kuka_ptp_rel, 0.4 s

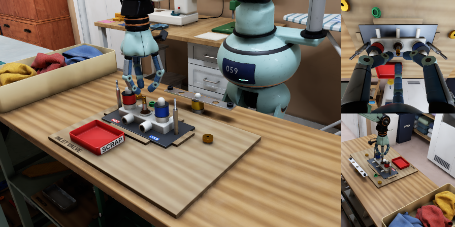R joints -3 39 77 0 56 -59, 578 32 127, 0 0 -100, 47 88 0, 24, tips 0 -20 147, 17 10 146, -17 10 147. Torso joints 270. Base. Camera 1068 603 436, -64 -62 -46, -68 73 -4

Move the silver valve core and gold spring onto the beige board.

PTP_REL {A1 -0.16, A2 3.14, A3 0.70, A4 -0.67, A5 -3.77, A6 0.60}
GRIP(23.8)
